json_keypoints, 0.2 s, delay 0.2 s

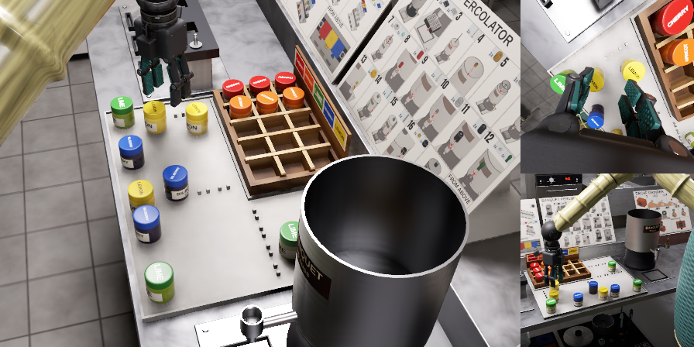R 700 224 111, 0 0 -100, 35 -94 0, 54. Camera 232 -666 842, 45 56 -69, 80 -60 2
{"arm": {"points": [699.9, 223.4, 231.4, 687.4, 258.2, 111.4, 713.5, 189.0, 111.4]}}

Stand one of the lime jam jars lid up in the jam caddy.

{"arm": {"points": [634.2, 271.2, 222.4, 622.1, 306.0, 102.4, 647.5, 236.6, 102.4]}}
